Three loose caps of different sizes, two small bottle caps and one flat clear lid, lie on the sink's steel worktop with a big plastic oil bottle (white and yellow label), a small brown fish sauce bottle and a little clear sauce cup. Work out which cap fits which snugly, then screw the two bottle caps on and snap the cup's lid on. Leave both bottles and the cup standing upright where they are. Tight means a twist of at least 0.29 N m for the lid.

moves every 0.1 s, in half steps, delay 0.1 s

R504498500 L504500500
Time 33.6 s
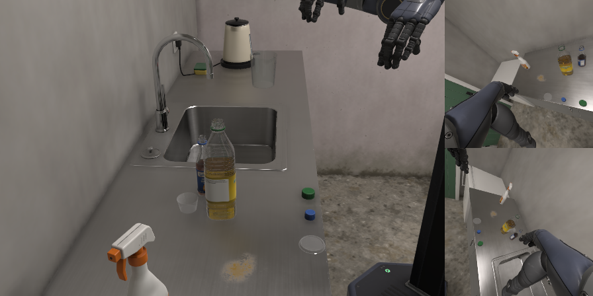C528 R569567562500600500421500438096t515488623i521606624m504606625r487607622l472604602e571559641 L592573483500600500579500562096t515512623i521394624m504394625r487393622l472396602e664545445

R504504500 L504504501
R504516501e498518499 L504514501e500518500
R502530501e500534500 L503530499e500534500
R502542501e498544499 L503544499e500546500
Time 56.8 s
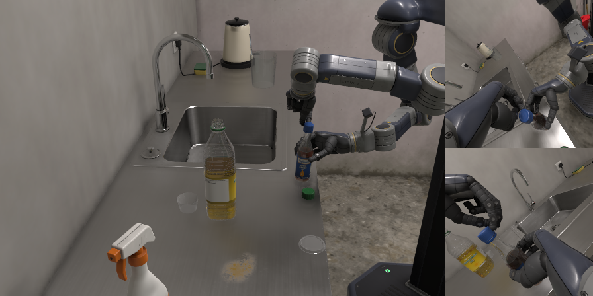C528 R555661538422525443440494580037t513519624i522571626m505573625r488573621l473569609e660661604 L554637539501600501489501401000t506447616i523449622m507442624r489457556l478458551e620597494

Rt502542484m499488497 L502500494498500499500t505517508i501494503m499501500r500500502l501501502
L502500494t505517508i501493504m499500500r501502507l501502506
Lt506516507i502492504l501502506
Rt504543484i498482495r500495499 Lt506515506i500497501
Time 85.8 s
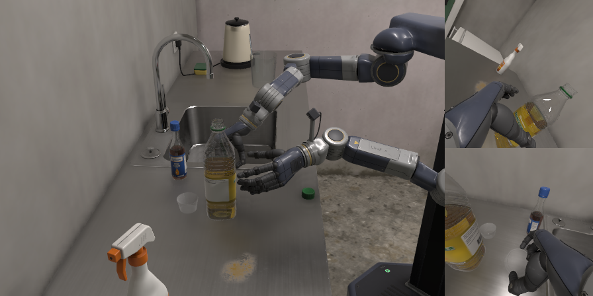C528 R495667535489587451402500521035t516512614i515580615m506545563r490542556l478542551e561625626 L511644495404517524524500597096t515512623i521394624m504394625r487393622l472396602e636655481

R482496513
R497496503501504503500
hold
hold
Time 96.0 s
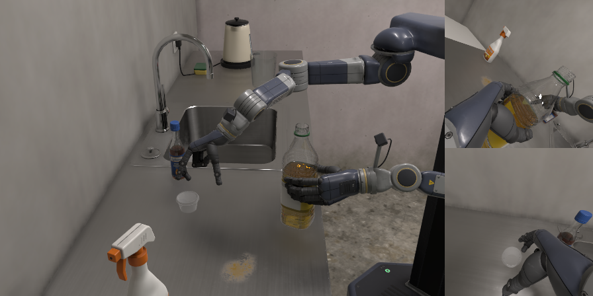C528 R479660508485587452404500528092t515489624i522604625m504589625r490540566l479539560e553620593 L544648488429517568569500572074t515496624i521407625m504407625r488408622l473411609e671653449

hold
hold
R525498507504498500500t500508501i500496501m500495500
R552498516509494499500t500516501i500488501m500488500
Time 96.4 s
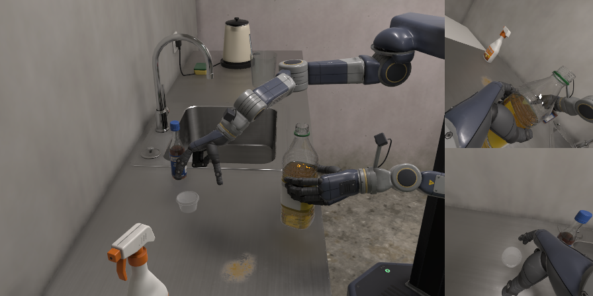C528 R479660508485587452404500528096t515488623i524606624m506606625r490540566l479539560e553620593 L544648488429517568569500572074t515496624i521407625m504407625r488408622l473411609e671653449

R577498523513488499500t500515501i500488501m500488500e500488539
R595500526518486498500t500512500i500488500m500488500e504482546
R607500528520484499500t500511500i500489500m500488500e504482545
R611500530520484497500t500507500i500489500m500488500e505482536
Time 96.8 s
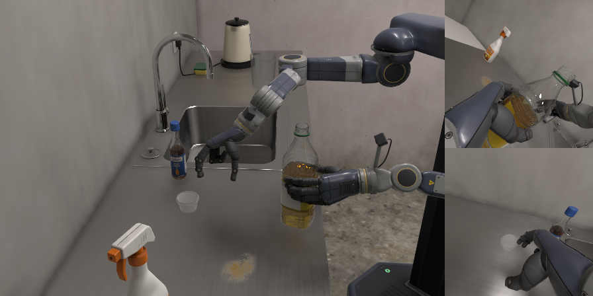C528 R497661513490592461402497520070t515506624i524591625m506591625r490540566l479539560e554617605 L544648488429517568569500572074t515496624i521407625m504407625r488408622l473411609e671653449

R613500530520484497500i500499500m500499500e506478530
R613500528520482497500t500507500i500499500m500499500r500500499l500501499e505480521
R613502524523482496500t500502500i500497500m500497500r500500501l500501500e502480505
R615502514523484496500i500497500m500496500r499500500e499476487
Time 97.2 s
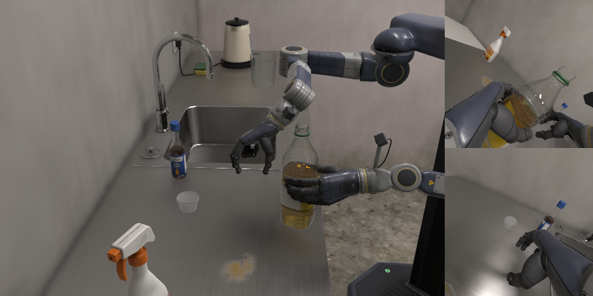C528 R519661519494596473400496509058t515512624i524586626m506585625r490540566l479539560e555614610 L544648488429517568569500572074t515496624i521407625m504407625r488408622l473411609e671653449

R615504495522484498500i500498500r500500501e494476466
R613504479520482497500t500502500i500499500l500499500e492480441
R602512468520482497500t500507499i500497499m500497499r500500498l500500498e493488424 Ll499500500
R585522468520484497500t500501500i500499500m500499500r500500499l500499500e495500419
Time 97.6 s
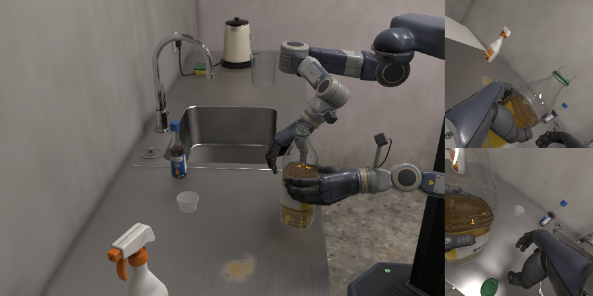C528 R543662519498599488400497496053t515514624i524582626m506581625r490540566l479539560e554609604 L544648488429517568569500572074t515496624i521407625m504407625r488408622l473411609e671653449

R550534481516488498500t500497500i500499500r500500501e497508445
R519540495510492497500r500500501e500514472
R504526501505496498500
hold
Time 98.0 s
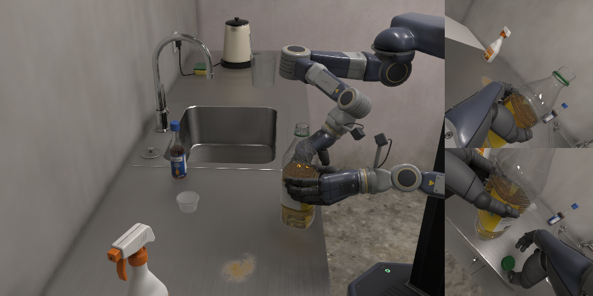C528 R555669515500600499401500487051t515514624i524580625m506580625r490540566l478539560e553610592 L544648488429517568569500572074t515496624i521407625m504407625r488408622l472411609e671653449

hold
hold
R501516498
R503534499t500505500i500496500m500496500
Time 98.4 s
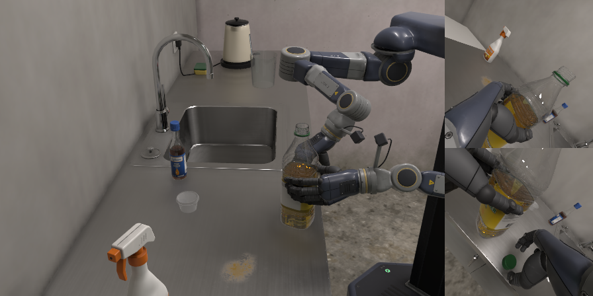C528 R555670515501600500401501486052t515513624i524580625m506580625r490540566l478538560e553610592 L544648488429517568569500572074t515496624i521407625m504407625r488408622l472411609e671653449

R502538501t500512500i500488500m500488500
R501532503t500512500i500488500m500488500
R501520503t500503500i500498500m500498500
R502506501t501515496i499493498m500494497r500500498l501501498
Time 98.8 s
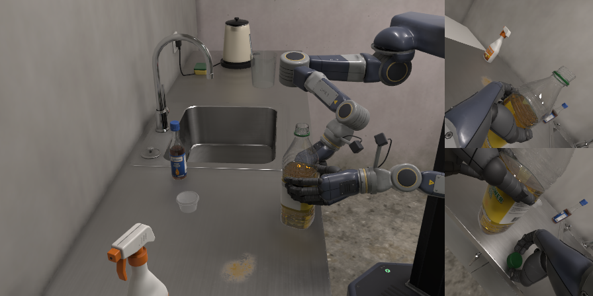C528 R555677515501600500401501486033t515522624i524571625m506571625r490540566l478538560e553615592 L544648488429517568569500572074t515496624i521407625m504407625r488408622l472411609e671653449

Rt503530490i498486496m500487495r500500497
Rt504539483i498480493m500481492r500500497l501500497
Rt504536485i498480494r500500497l501500497
Rt503530489i498483495m499483494r500500497
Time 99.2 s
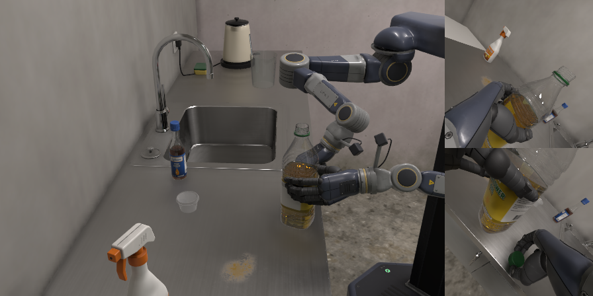C528 R555678515501600500401501486028t516527623i524569625m506570625r490540564l479539558e553615591 L544648488429517568569500572074t515496624i521407625m504407625r488408622l472411609e671653449

Rt502524492i498487497m499485495r500500497l500500498
Rt502523493i498488497m499487496r500500497l500500498
R502496501t501520494i498490498m500489497l500500498
R502474501t501518495i498491498m500490497r500501497l500501498e501480498 Le499498497
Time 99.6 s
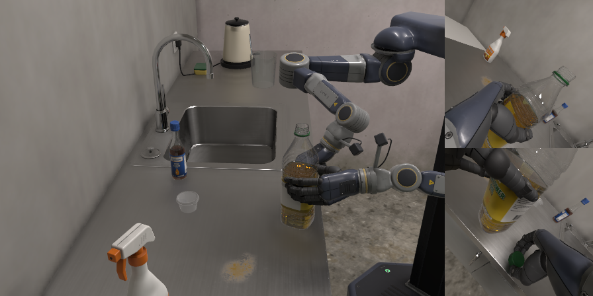C528 R555678515501600500401501486028t516526624i524569625m505570625r490540560l479539555e553615591 L544648488429517568569500572074t515496624i521407625m504407625r488408622l472411609e671653449

R504444501499496502500t501517495l500501498e502462505
R510416502500476500500t501516496i499492498m501491497e503452531
R516398504500452500500t501518495i499491498m501490497r500501499l500501499
R521388506500436500500t501519495i499490498l500501499
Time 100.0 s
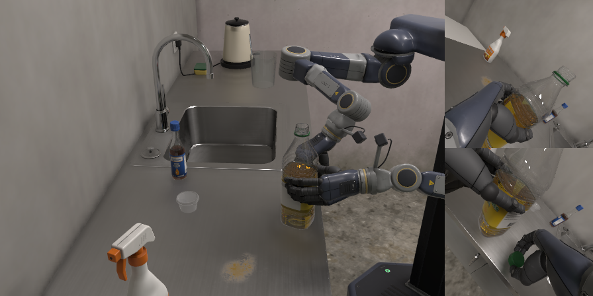C528 R556668515500600500402500478029t515525624i523569625m506570625r490541557l479540552e553608594 L544648488429517568569500572074t515496624i521407625m504407625r488408622l472411609e671654448

R522386504500428500500t501523493i499489497m500488496r499501499e509488566 Lt502457493m500513499
R515388495500426500500t502526491i498487496m499487495r499501499l500501499e506508547
R504394484500426500500t502527491m499486495
R490398470500426500500r500501499
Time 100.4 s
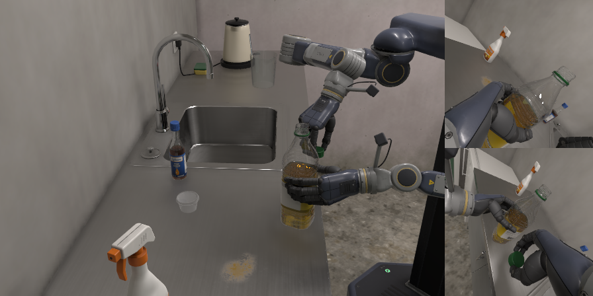C528 R559640515500600500431500428028t515526624i524568625m506570625r490542556l478542551e555604609 L544648488429517568569501572074t515496624i521407625m504407625r488408622l472411609e671653449

R480402458500426500500
R470408445500426500500
R462414438500426500500t502526492i499488497m500487496
R463426441499434502500
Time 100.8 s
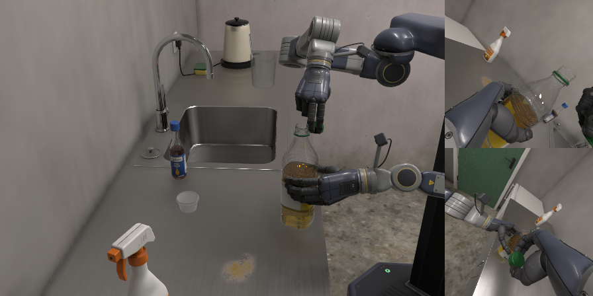C528 R555621507500600500473500404028t515526624i523568625m506570625r490543556l478542551e554604601 L544648488429517568569501572074t515496624i521407625m504407625r488408622l472411609e671653449

R466436448499444502500e510468407
R469442454499448502500t502523493i498489497m500488496e521460407
R473458460499454502500t502521493i498490497e526462409
R476472463499460502500t502521494
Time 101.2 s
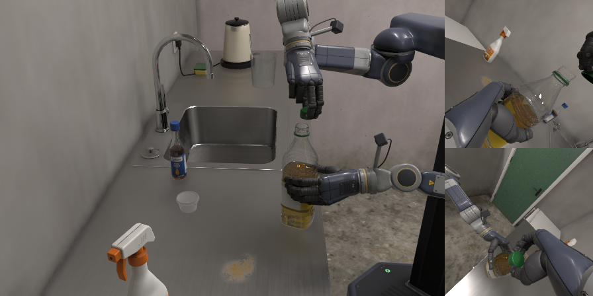C528 R547606494500600500518500402028t515526624i524568625m506570625r490543556l478542551e556598581 L544648488429517568569501572074t515496624i521407625m504407625r488408622l472411609e671653449

R482490474499470502500t502520494m500489496
R492520488499484502500t502521494m500488496
R497534501t502519494i499491498m500489496r500501500
R499520504t501515496i499493498m500491497
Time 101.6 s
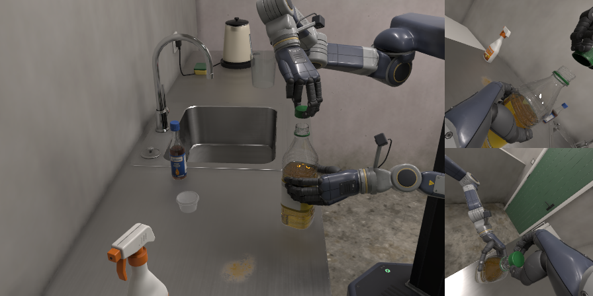C528 R543606488500600500541500409028t515526624i524569625m506570625r490543556l478542551e560596569 L544648488429517568569501572074t515496624i521407625m504407625r488408622l472411609e671653449

hold
Rt501516496
Rt501517496
R504502501t502518495i499492498m500490497
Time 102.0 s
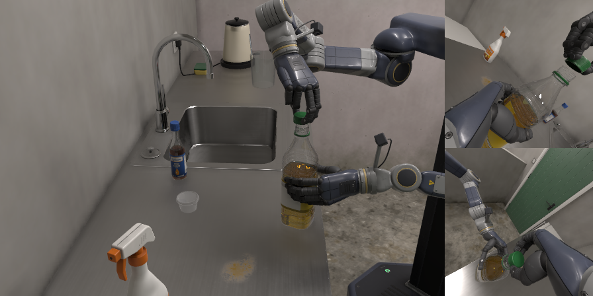C528 R543607488499600500540500408029t515525624i524569625m506570625r490543556l478542551e560596569 L544648488429517568569501572074t515496624i521407625m504407625r488408622l472411609e671653449

R506506502
R505508504
R506508502
R506504502
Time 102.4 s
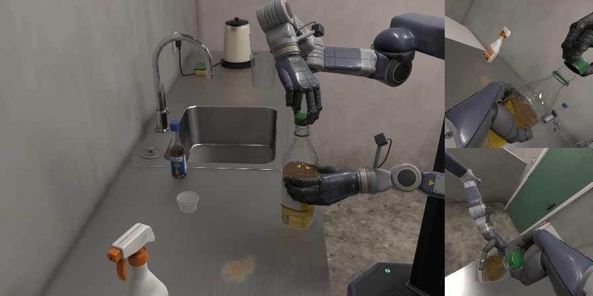C528 R543609489499600500540500408029t516525624i524569625m506570625r490543556l478542551e559598570 L544648488429517568569501572074t515496624i521407625m504407625r488408622l472411609e671653449

R504502501
R502504501
R502508501
R503508503
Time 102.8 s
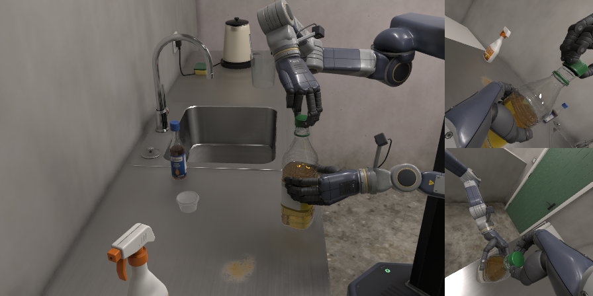C528 R543610489499600500540500408029t516525624i524569625m506570625r490543556l478542551e559598570 L544648488429517568569501572074t515496624i521407625m504407625r488408622l472411609e671653449

R503508503
R502508501
R502510501
R502510501
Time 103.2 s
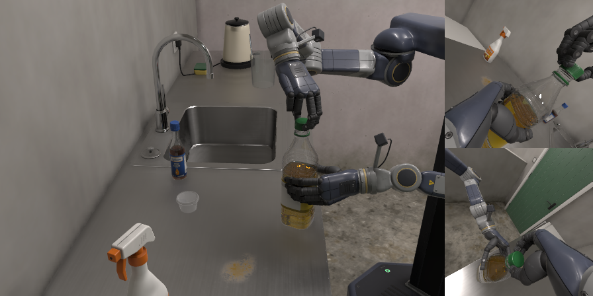C528 R543612489499600500540500408029t516525624i524569625m506570625r490543556l478542551e558600571 L544648488429517568569501572074t515496624i521407625m504407625r488408622l472411609e671653449

R501508503
hold
R504502501t501520494i498491498m500489496
Rt502523493i498489498m500488496
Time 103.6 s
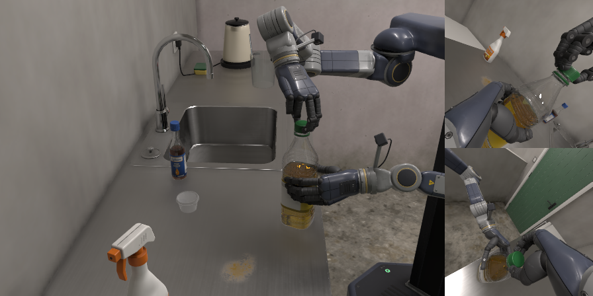C528 R543613489499600500540500408029t516525624i524569625m506570625r490543556l478542551e558601571 L544648488429517568569501572074t515496624i521407625m504407625r488408622l472411609e671653449

Rt502527491i498488497m500486495
R502502501500508500500t502528490i498487496
R502502501500542500500t502527491e490500532
R503502499502576501500i498488497
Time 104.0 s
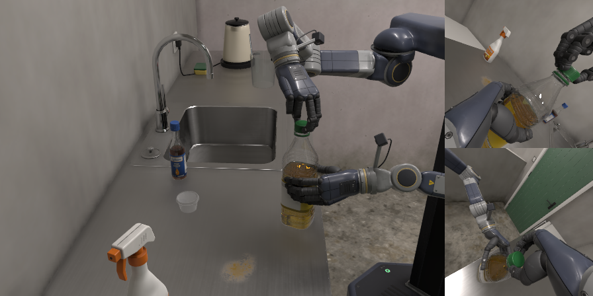C528 R543613489499600500534500406028t515526624i524568625m507570625r490543556l478542551e557601575 L544648488429517568569501572074t515496624i521407625m504407625r488408622l472411609e671653449

R504502501500592500500t503526492i498489497
R503502499500594500500t503525492i498490497m499487495e500470539
R503502499500592500500t503523493m499488496
R503502499500592500500t504522493i499491498e512466492
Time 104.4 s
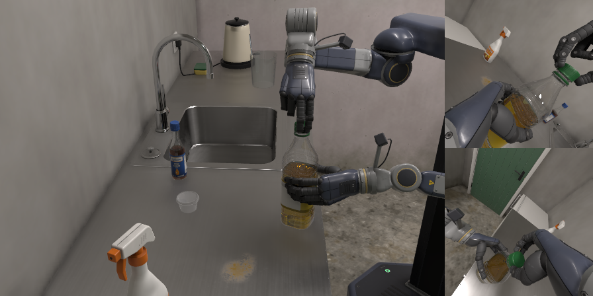C528 R544613488499600501477501403028t514525624i524568625m506570625r490543556l478542551e556598582 L544648488429517568569501572074t515496624i521407625m504407625r488408622l472411609e671653449

R500502500500594500500
R500502500502594501500e517484444
R501502498502592501500
R501502498502592501500t502522493i498490497
